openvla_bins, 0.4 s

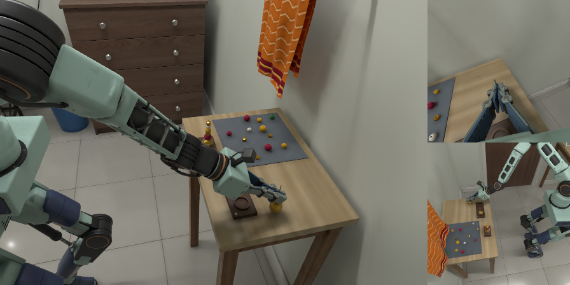R 158 132 763, 80 41 43, 8 64 -76, 0. Base. Camera 653, 5 -76 -65

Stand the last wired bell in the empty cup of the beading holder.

79 110 121 128 127 127 0 128 128 128
